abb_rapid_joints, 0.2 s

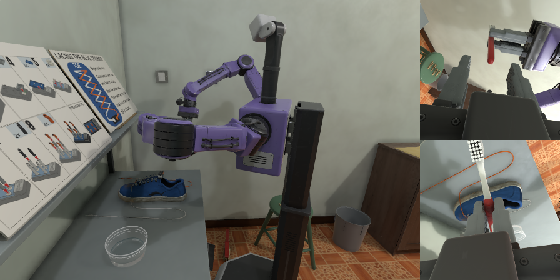R joints 148 21 39 108 -6 -58 142, 451 -42 250, -1 34 -94, -100 -4 0, 13. L joints 118 67 59 119 -1 -46 22, 446 79 285, 3 -94 -34, 1 -34 94, 50. Torso joints 738. Base. Camera -62 940 567, 34 -89 -31, -93 -37 2
T_ROB_R: MoveAbsJ [148.0,21.3,39.2,108.2,-6.5,-57.9,142.2], vmax, fine, tool0;
T_ROB_R: g_MoveTo 12.8;
T_ROB_L: MoveAbsJ [118.5,66.9,59.0,119.0,-1.0,-46.1,22.2], vmax, fine, tool0;
T_ROB_L: g_MoveTo 49.8;
Set_torso [738.5];
Set_base [0.0,0.0,0.0];

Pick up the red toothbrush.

T_ROB_R: MoveAbsJ [148.1,21.3,39.2,108.3,-6.5,-57.8,142.2], vmax, fine, tool0;
T_ROB_R: g_MoveTo 0.3;
T_ROB_L: MoveAbsJ [118.5,66.9,59.0,119.0,-1.1,-46.1,22.2], vmax, fine, tool0;
Set_base [0.0,0.0,6.8];
